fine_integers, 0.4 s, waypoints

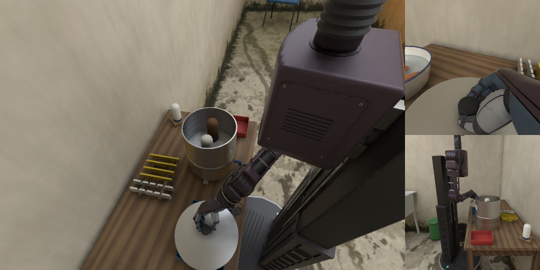R 186 225 122, -18 59 -79, 95 30 0, 25, tips 14 23 104, 18 60 105, 3 60 105, -10 54 102, -23 56 92. Base. Camera 70 342 810, 37 -52 -77, -87 -49 -8
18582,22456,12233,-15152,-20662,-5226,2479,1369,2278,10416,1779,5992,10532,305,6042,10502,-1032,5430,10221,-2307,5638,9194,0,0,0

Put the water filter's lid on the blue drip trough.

18615,22318,12039,-15183,-20659,-5218,969,1480,3275,10169,1742,5393,10432,307,5664,10440,-1027,5510,10225,-2304,5624,9192,4,1,0
